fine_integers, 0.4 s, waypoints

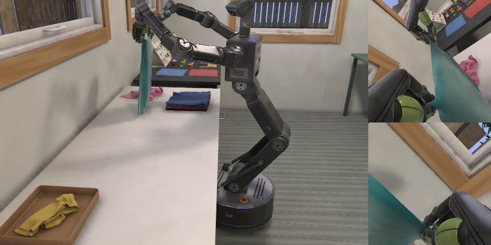R 613 58 1255, 18 3 -98, 89 41 17, 0, tips 17 42 125, 22 55 127, 2 47 125, -13 47 122, -28 49 109. L 564 281 1256, 20 -8 -98, -46 87 -17, 0, tips 13 -48 122, 22 -51 126, 3 -45 125, -13 -47 122, -28 -49 109. Base. Camera -325 2002 1534, 32 -87 -38, -94 -34 0
61291,5761,125480,16213,25239,1806,0,1731,4180,12464,2181,5457,12670,222,4703,12536,-1257,4726,12176,-2757,4877,10944,56358,28124,125590,-7216,28716,-1931,0,1324,-4757,12247,2183,-5124,12587,274,-4501,12495,-1294,-4719,12204,-2781,-4933,10870,0,0,0

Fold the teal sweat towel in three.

61260,5742,126989,16206,25240,1812,0,1956,7751,10488,1881,3047,11553,559,3684,11931,-1256,4788,12175,-2793,4956,10941,56303,28186,127072,-7203,28719,-1925,50,1955,-7814,10426,1862,-2935,11528,551,-3703,11961,-1294,-4714,12205,-2773,-4983,10917,10,5,-4
